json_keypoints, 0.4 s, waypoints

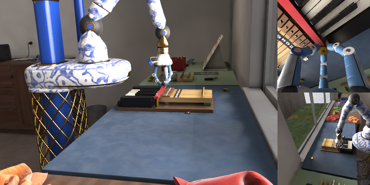R 384 114 849, -1 2 -100, -41 91 2, 22, tips 0 -19 145, 17 9 146, -17 10 145. Base. Camera 603 -1296 1137, -24 94 -23, 97 23 -5
{"arm": {"points": [385.0, 111.9, 969.2, 392.9, 95.0, 848.8, 375.7, 133.0, 849.6], "thumb": [0.0, -18.7, 145.3], "index": [16.8, 8.5, 145.8], "middle": [-16.5, 9.6, 145.2]}, "base": [0.0, 0.0, 0.000]}

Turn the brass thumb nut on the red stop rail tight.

{"arm": {"points": [385.3, 112.2, 969.8, 378.5, 102.4, 849.7, 392.0, 125.5, 850.0], "thumb": [0.0, -10.0, 141.5], "index": [1.8, 2.7, 137.9], "middle": [-3.7, 1.5, 138.3]}, "base": [-0.1, 0.0, 0.000]}
